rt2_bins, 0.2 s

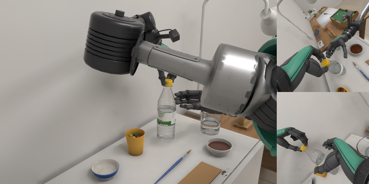R 529 264 163, -17 98 -2, 98 17 1, 84, tips 15 -3 124, 21 96 125, 4 96 125, -12 97 122, -28 97 106. L 532 322 243, 1 -1 -100, -70 72 -1, 22, tips 17 -27 124, 22 -66 126, 6 -62 125, -10 -43 56, -22 -42 51. Camera -345 477 548, 93 -6 -36, -7 -100 -2

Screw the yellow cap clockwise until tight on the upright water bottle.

0 132 104 143 128 128 128 30 128 128 128 128 128 128 128 128 128 128 128 128 128 128 128 155 144 128 128 129 139 236 128 128 128 128 128 128 128 128 128 128 128 128 128 128 128
